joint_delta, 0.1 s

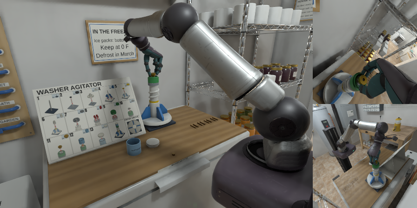R joints -21 48 -48 50 -2 86 79, 653 -103 294, -1 0 -100, -4 -100 0, 29, tips 13 24 124, 24 69 125, 6 67 125, -10 42 57, -22 41 51. Torso joints 682. Base. Camera -32 487 432, 71 -63 -33, -67 -74 -4

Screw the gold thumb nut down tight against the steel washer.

R482360573699466214206510t503495500i500504500m500507500r500499506l500498505 B500500500
